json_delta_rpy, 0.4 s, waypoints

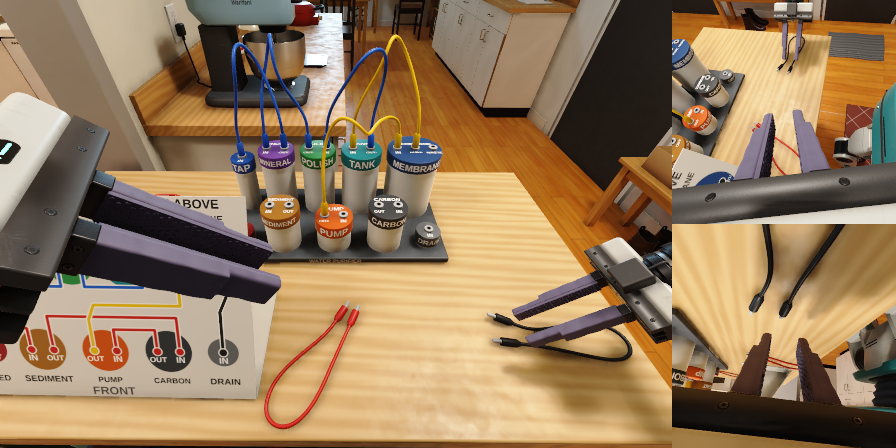R 397 -297 68, -3 74 -67, -100 -4 1, 34. L 309 64 314, 24 -68 -69, -94 -33 0, 24. Base. Head 0 43. Camera 153 0 509, 73 0 -68, 0 -100 0

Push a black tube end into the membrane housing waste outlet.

{"right": {"position": {"x": 1.3, "y": 0.1, "z": -8.1}, "rotation": {"roll": 0.3, "pitch": -0.1, "yaw": -1.9}}, "left": {"position": {"x": 0.2, "y": 0.0, "z": -0.1}}}
